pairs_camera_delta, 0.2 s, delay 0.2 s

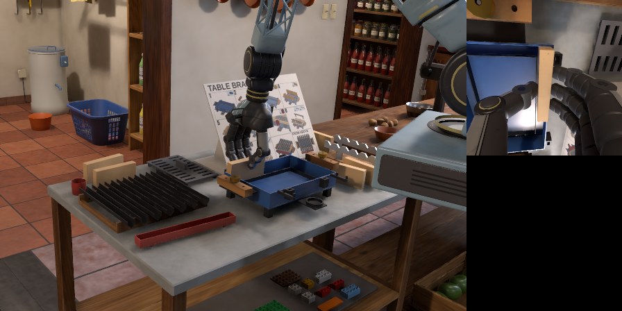R 39 9 1474, -13 90 41, -64 -39 66, 15, tips 0 -20 175, 30 18 178, 0 18 178, -30 18 178. Base. Camera 599, 5 -94 -33

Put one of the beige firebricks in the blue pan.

position x=-1 y=+8 z=+4 rotation rx=-1.8 ry=+0.4 rz=-1.3 grip=-14 thumb thumb_x=+0 thumb_y=+15 thumb_z=-6 index index_x=+0 index_y=-9 index_z=-3 middle middle_x=+0 middle_y=-9 middle_z=-3 ring ring_x=+0 ring_y=-8 ring_z=-3
